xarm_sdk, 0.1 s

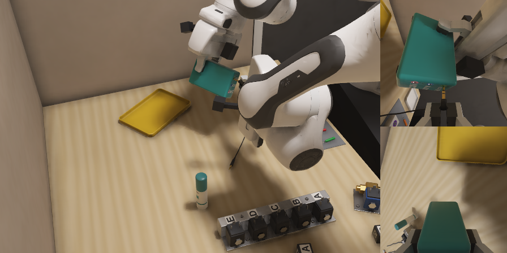R 610 -187 182, 47 27 -84, -55 -65 -52, 40. L 531 -96 183, 21 -98 -1, -15 -4 99, 6. Camera 755 784 818, -8 -76 -64, -99 13 -4
right.set_servo_cartesian([609.6, -187.1, 182.2, -148.4, -9.3, -46.0])
right.set_gripper_position(425)
left.set_servo_cartesian([531.4, -95.9, 182.7, 90.7, -9.0, 11.7])
left.set_gripper_position(65)

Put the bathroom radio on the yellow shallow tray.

right.set_servo_cartesian([609.4, -187.2, 182.8, -148.4, -9.2, -46.0])
right.set_gripper_position(2)
left.set_servo_cartesian([533.2, -99.5, 182.6, 90.7, -9.0, 11.8])
left.set_gripper_position(3)
